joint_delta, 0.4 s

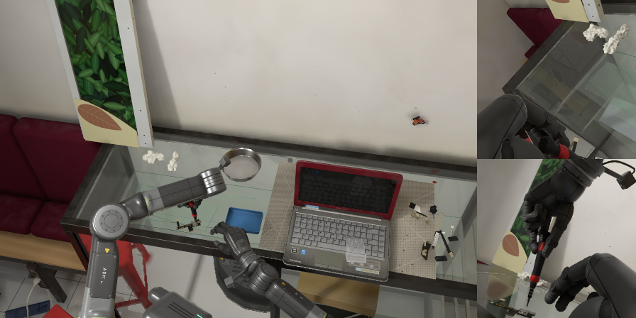R joints 47 32 -61 110 4 -22 71, 501 56 51, 39 72 -57, 62 26 74, 20, tips 15 29 125, 24 64 126, 6 64 125, -10 40 66, -21 39 60. L joints 118 11 -118 70 91 -100 121, 564 147 124, 2 1 -100, -31 -95 -1, 9, tips 15 -34 125, 24 -59 126, 6 -57 125, -10 -43 56, -22 -42 51. Torso joints 371. Camera -336 -265 1422, 64 18 -75, 21 -98 -5

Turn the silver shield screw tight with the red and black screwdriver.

R500500500500500500500499t500500500i500500500m501500500r500500501l501500500 L490482494474507474539491t501484494i498513495m500503499l500500500
